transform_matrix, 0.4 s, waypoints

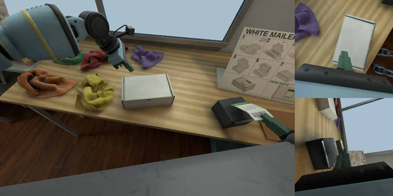R 309 -431 922, 95 28 -10, 10 2 100, 0. L 604 6 942, 9 -43 -90, -100 -3 -8, 0. Base. Camera 192 -10 1282, 58 -8 -81, -14 -99 0
right matrix: -0.281 0.095 0.955 0.309 0.960 0.024 0.281 -0.431 0.004 0.995 -0.098 0.922; gripper: 0.000
left matrix: -0.004 -0.996 0.087 0.604 -0.903 -0.034 -0.428 0.006 0.429 -0.080 -0.900 0.942; gripper: 0.000
base: 0.000 0.000 0.000

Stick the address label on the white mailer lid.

right matrix: -0.268 0.105 0.958 0.430 0.964 0.030 0.266 -0.360 0.000 0.994 -0.109 0.944
left matrix: -0.004 -0.996 0.087 0.605 -0.903 -0.034 -0.427 0.006 0.429 -0.080 -0.900 0.941
